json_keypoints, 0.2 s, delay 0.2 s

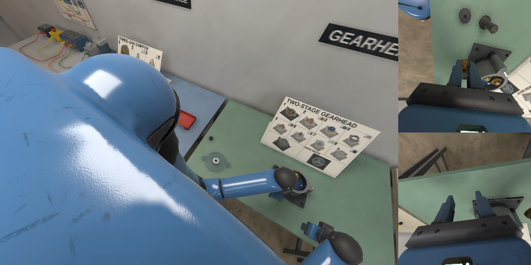R 445 -215 92, 31 0 -95, -35 93 -11, 50. L 449 -24 102, 21 -14 -97, 89 43 14, 17. Base. Head 52 57. Camera 72 56 852, 34 43 -84, 79 -61 0
{"right": {"points": [408.1, -215.5, 206.5, 457.1, -247.7, 96.2, 433.0, -182.8, 88.5]}, "left": {"points": [423.4, -8.1, 218.1, 465.3, -16.6, 104.4, 432.3, -32.4, 99.4]}, "base": [0.0, 0.0, 0.000], "head": [0.910, 0.991]}

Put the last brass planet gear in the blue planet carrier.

{"right": {"points": [408.6, -215.8, 206.2, 457.5, -248.0, 95.9, 433.5, -183.1, 88.2]}, "left": {"points": [509.4, -45.5, 255.0, 549.9, -59.7, 142.0, 521.7, -64.3, 136.2]}, "base": [0.1, -0.1, 0.000]}
